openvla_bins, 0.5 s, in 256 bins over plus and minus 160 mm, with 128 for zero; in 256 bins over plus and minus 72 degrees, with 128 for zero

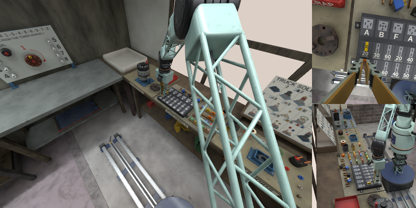R 63 -89 978, 0 67 74, 70 54 -48, 7. Base. Camera 711, 0 -67 -74

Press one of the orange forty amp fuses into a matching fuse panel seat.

128 122 122 128 128 128 32 128 128 128
